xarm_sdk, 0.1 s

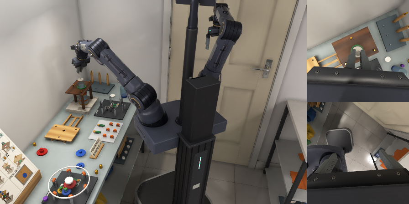R 241 -368 509, 0 0 -100, 0 -100 0, 110. L 671 405 294, 37 15 -92, 37 -93 0, 12. Base. Camera -1039 692 1165, 74 -37 -56, -44 -90 2
right.set_servo_cartesian([241.3, -368.2, 508.8, -179.9, 0.1, 0.0])
right.set_gripper_position(850)
left.set_servo_cartesian([671.4, 404.9, 293.7, -179.8, -23.8, 21.8])
left.set_gripper_position(89)
base.move(0.0, 0.0, 0.0)

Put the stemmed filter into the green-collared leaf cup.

left.set_servo_cartesian([671.4, 404.0, 280.5, -179.5, -24.3, 21.7])
left.set_gripper_position(0)
base.move(-0.1, 0.0, 0.0)
